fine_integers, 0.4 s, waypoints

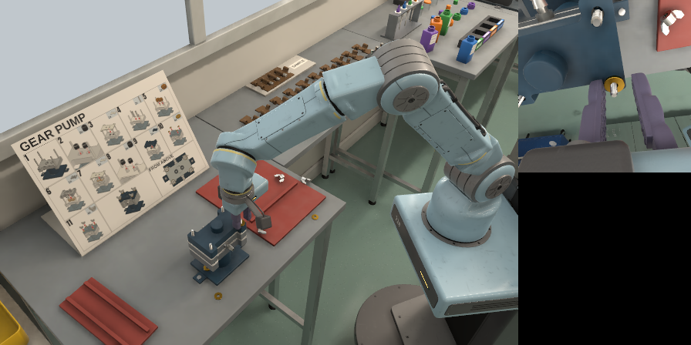R 607 33 128, 1 0 -100, -74 -67 0, 23. Base. Camera 641 688 884, -9 -73 -68, -99 12 0
60738,3296,12842,28721,-12728,107,2342,0,0,0

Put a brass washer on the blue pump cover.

60922,3364,13865,28698,-12714,-11,3144,39,26,-6
